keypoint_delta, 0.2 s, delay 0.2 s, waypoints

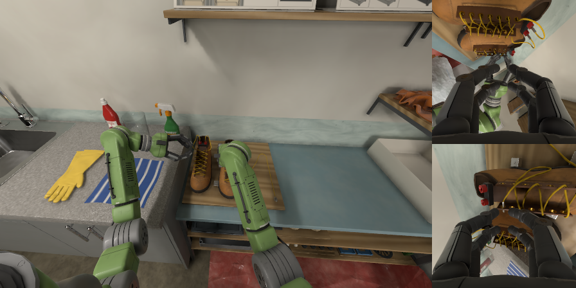R 36 540 524, -11 71 70, 3 70 -71, 15, tips 18 -15 147, 18 15 147, -18 15 147, -18 -15 147. L -113 467 487, 84 45 29, 1 -56 83, 14, tips 18 15 147, 18 -15 146, -18 -15 146, -18 15 146. Base. Camera 731, 0 67 74, 100 -1 0

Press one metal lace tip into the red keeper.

R445507507568501496566495502t500499500i500500500m500501500r500500500 L500501501501497503501502495t500500500i500500500m500501500r500500500 B499499500
